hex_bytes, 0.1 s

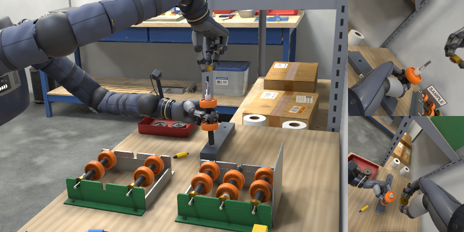R 77 260 1129, 2 100 -7, 60 5 80, 20, tips 14 26 125, 25 61 126, 6 61 126, -10 43 56, -22 41 51. L 82 409 1142, 42 7 -90, -91 -1 -43, 0, tips 17 -43 122, 24 -52 125, 6 -49 124, -10 -42 56, -22 -41 51. Base. Camera 523, -1 33 94, 100 4 0

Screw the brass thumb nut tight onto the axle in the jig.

83083C84B80A7DF7C6F318008008008008008008008008008008008008008008008007FF7FC800800800FFF800800800800800800800800800800800800800800800800800800
